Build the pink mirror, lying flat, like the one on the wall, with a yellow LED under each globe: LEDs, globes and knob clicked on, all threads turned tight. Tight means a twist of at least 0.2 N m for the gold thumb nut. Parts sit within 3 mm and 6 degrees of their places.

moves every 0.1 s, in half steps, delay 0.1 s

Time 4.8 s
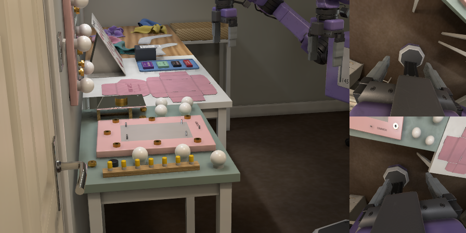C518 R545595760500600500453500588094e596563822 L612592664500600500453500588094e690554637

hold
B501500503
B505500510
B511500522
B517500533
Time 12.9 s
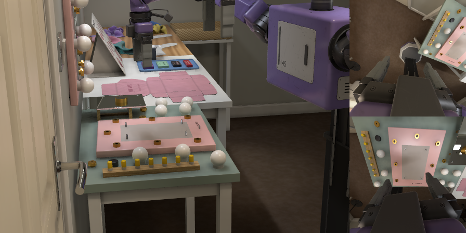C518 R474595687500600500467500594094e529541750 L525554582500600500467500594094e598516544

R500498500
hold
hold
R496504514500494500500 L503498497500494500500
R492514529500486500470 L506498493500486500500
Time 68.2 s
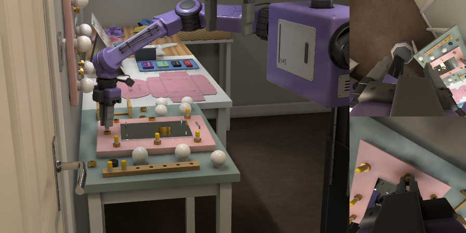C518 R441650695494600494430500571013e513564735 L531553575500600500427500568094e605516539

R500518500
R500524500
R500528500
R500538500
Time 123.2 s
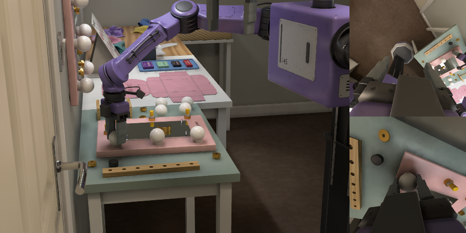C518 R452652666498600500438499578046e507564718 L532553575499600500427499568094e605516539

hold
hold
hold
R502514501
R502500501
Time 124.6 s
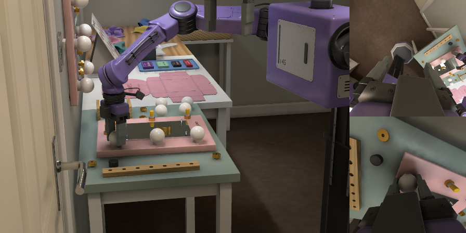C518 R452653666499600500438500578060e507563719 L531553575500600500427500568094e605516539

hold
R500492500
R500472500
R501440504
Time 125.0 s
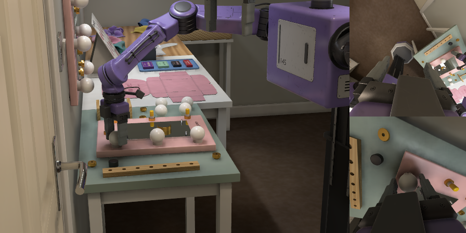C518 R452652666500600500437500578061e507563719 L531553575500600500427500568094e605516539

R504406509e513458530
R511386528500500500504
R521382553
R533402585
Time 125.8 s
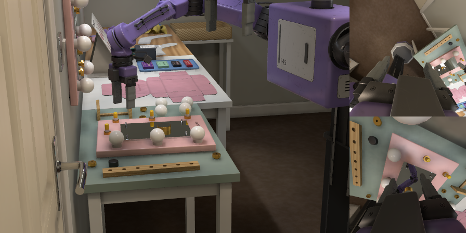C518 R460627688499600500438500578065e519552744 L531553575500600500427500568094e605516539

R556500648
R558502646
R558502646
R558504646
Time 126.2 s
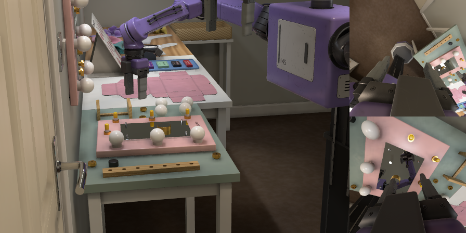C518 R468627711499600500438500578065e534559762 L531553575500600500427500568094e605516539

R558504646
R558504646
R558504646
R555516643
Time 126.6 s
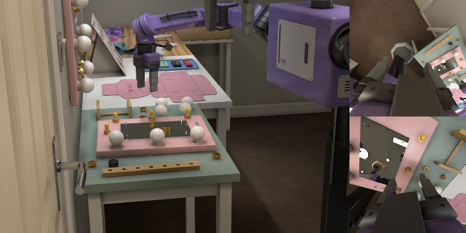C518 R476627731499600499438500578065e548568770 L531553575500600500427500568094e605516539

R554536637e594570519
R545566618e576556510
R534596588e555540504
R522606556e533530501
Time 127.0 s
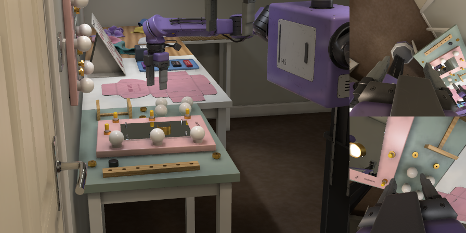C518 R483633751499600499437500578065e563581775 L531553575500600500427500568094e605516539

R513594530e517520498
R507566512
R503536505
R502516501
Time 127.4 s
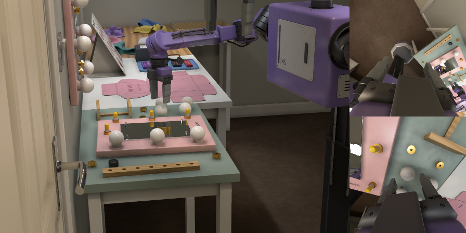C518 R485648756500600500438500578065e567585775 L531553575500600500427500568094e605516539

hold
hold
hold
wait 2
R501510498
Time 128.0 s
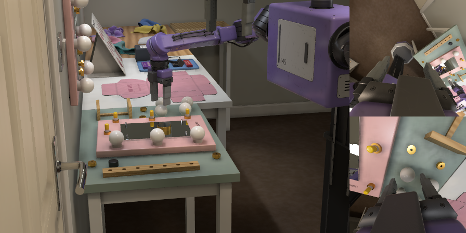C518 R485648756500600500438500578065e567585775 L531553575500600500427500568094e605516539

R501524498
R501540498
R500550500
R500550500
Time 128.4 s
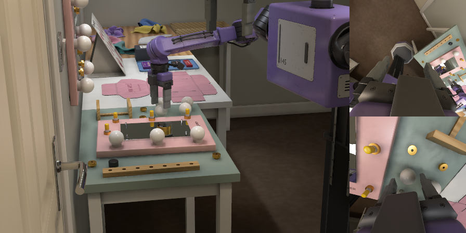C518 R485652756500600500438500578065e566585774 L531553575500600500427500568094e605516539

R500540500
R500526500
hold
hold
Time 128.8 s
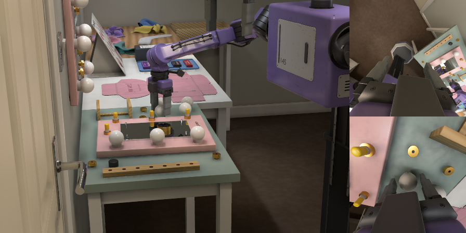C518 R485659756500600500438500578065e565584774 L531553575500600500427500568094e605516539

R500500500500500500460
R500500500500500500460
R500500500500500500460
R500500500500500500490
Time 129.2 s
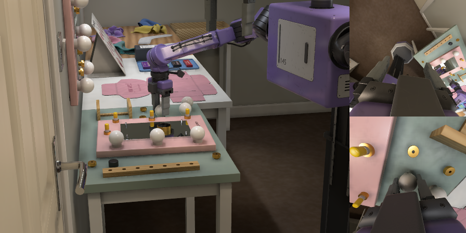C518 R485659756500600500438500578047e565584774 L531553575500600500427500568094e605516539

R500500500500500500490
R500500500500500500490
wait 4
R500482500
R502460499
R505428495
R514404485e524508502
R534396468
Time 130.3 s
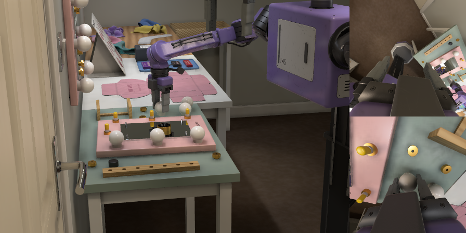C518 R485654756500600500438500578047e566584775 L531553575500600500427500568094e605516539

R558402447
R579430428
R593460415
R599490411e559514497
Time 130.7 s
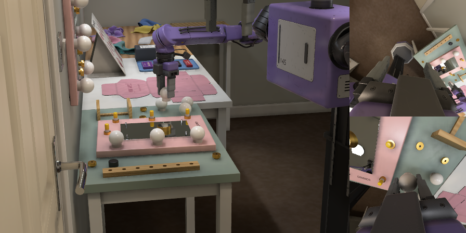C518 R492639749499600500438499578047e573586775 L531553575500600500427500568094e605516539

R594510413e553514496
R572524432e541514494
R547532455e526512495
R525526476
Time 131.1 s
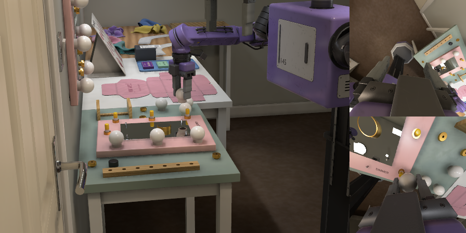C518 R508639736499600501438499578047e582588774 L531553575500600500427500568094e605516539

R511518489
hold
hold
hold
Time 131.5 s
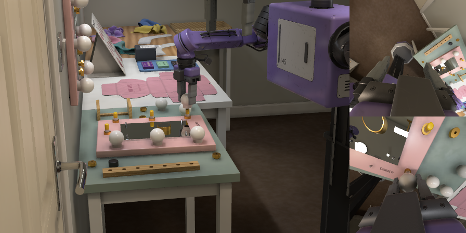C518 R510642734500600500438500578047e583589774 L531553575500600500427500568094e605516539

hold
hold
R500512500
R500524500
R500532500
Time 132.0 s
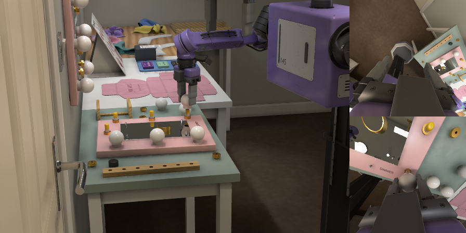C518 R510643734500600500438500578047e583589774 L531553575500600500427500568094e605516539

R500534500
R500528500
R500524500
R500518500
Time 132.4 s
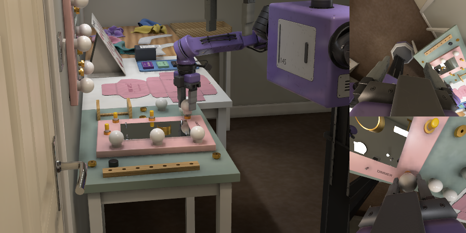C518 R510648734500600500438500578047e583590774 L531553575500600500427500568094e605516539

R502514501
R500512500
R500510500
R500508500
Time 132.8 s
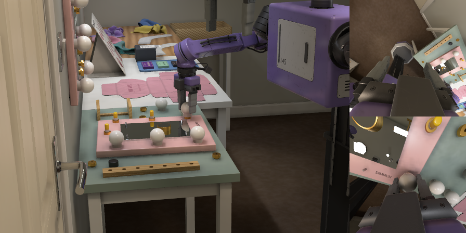C518 R510650734500600500438500578047e583590774 L531553575500600500427500568094e605516539

hold
hold
hold
R500506500
R500514500
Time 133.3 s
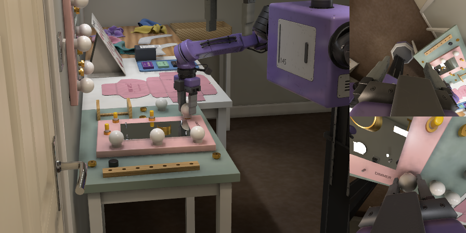C518 R510651734500600500438500578047e583590774 L531553575500600500427500568094e605516539

R500518500e501508498
R500518500e501512496
R500520500e501508498
R500524500e501508498
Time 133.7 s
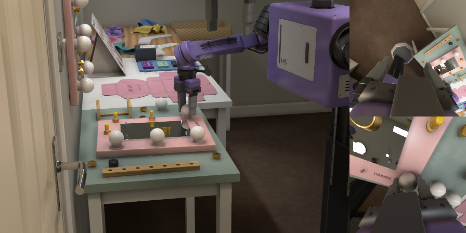C518 R510652734499600501437499578047e583591773 L532553575500600500427500568094e605516539

hold
hold
hold
hold
R502510501
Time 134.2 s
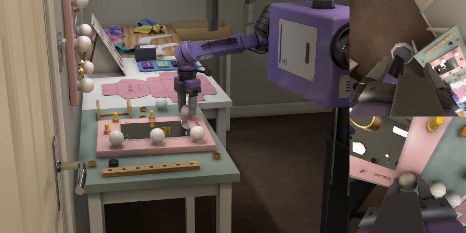C518 R510652734499600501437499578047e583591773 L532553575500600500427499568094e605516539

R502500501
R502498501
hold
hold
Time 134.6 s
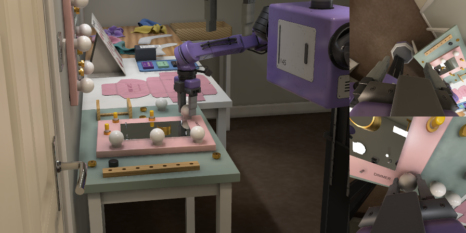C518 R510652734499600501437499578047e584591773 L531553575500600500427500568094e605517539

hold
hold
R500496500499500498515
hold
R500498500
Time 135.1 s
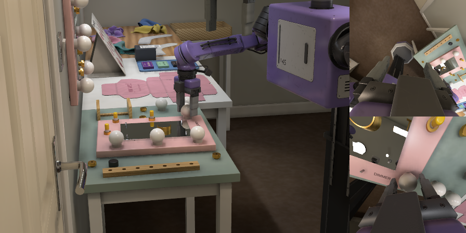C518 R510652734500600500438500578062e583591774 L531553575500600500427500568094e605516539

hold
R501498498
R501484498
R500462500
R499430502
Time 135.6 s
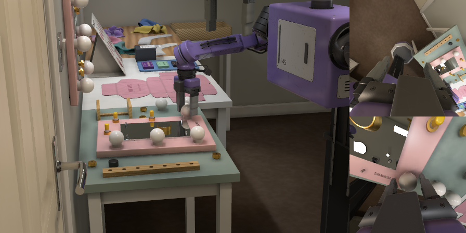C518 R510651734500600500438500578062e583591774 L531553575500600500427500568094e605516539

R499408512499500502503e505486503
R498412545497504503500e526498497
R496432584497510505500e546512492
R495466617494514509500e559530481
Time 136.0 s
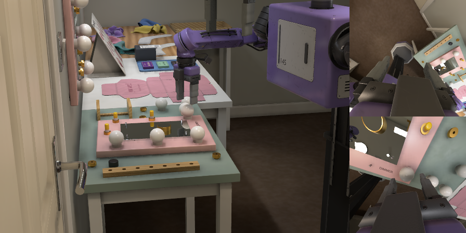C518 R509638737499600499438500579065e586589774 L531553575500600500427500568094e605516539

R494498631493516511500e556540476
R495536617494514509500e545550471
R498566593e530550473
R499574558
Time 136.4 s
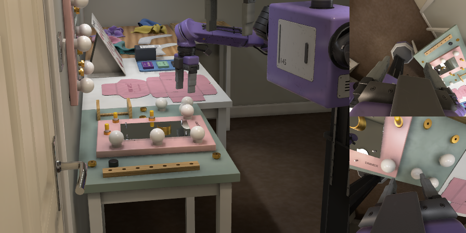C518 R508638756494600495445501583065e594596770 L531553575500600500427500568094e605516539

R499568529e509522488
R499544512e505508495
hold
hold
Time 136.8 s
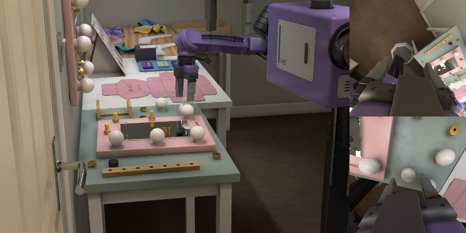C518 R508647761494600495445501584065e595599768 L531553575500600500427500568094e605516539

hold
R501502498
hold
hold
hold
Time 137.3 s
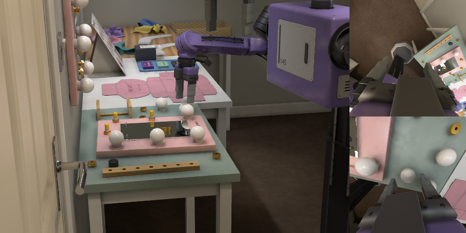C518 R508648761494600496445500584065e595599768 L531553575500600500427500568094e605516539

R500510500
R501524498e501494502
R501540498e503486505
R500552500e502480509
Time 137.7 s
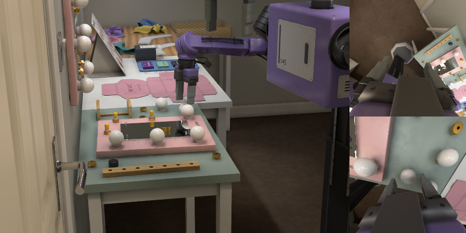C518 R508651761494600496445500584065e595598769 L531553575500600500427500568094e605516539

R502550501e500480508
R500542500e498484508
R500526500e497490505
R500514500e497494503
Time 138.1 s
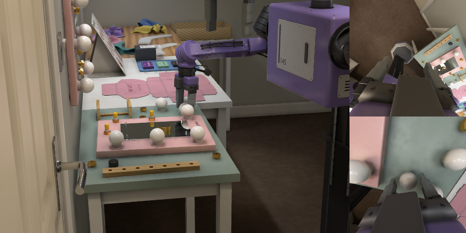C518 R508658761494600496445500584065e595596770 L531553575500600500427500568094e605516539

hold
R500502500500500500460
R500500500500500500460
R500500500500500500460
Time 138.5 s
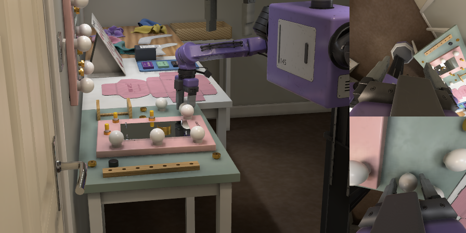C518 R508659761494600496445500584048e595595770 L531553575500600500427500568094e605516539

R500500500500500500490
R500500500500500500490
R500500500500500500490
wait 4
R500480500
R499458498
R493426494e497478510
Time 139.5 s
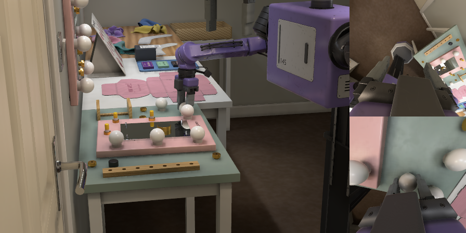C518 R508658761494600495445500584046e595595770 L531553575500600500427500568094e605516539

R485402486e486470515
R464394465500498500500e459464522
R443404443500496500500
R420434420500492500500
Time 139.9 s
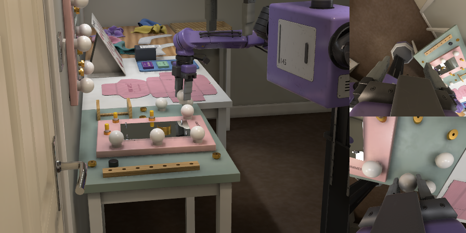C518 R505643758493600496445500584046e593591772 L531553575500600500427500568094e605516539

R405462408500492500500
R397484400500490500500
R393494397500490500500
R391498396499490502500
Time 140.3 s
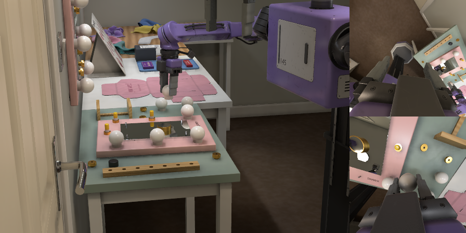C518 R489637742495600496441500581046e569580776 L531553575500600500427500568094e605516539

R391500396499492502500
R391500396499492502500
R391500396499492502500
R391500396499490502500
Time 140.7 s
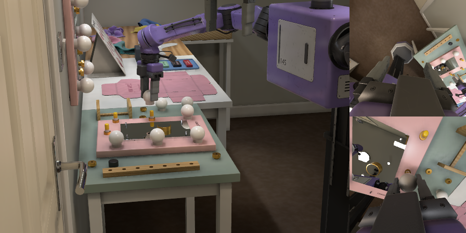C518 R474637727495600496438500578046e552572772 L531553575500600500427500568094e605516539

R391498396499490504500
R391500396499490504500
R391500396499490504500
R395506399499490502500
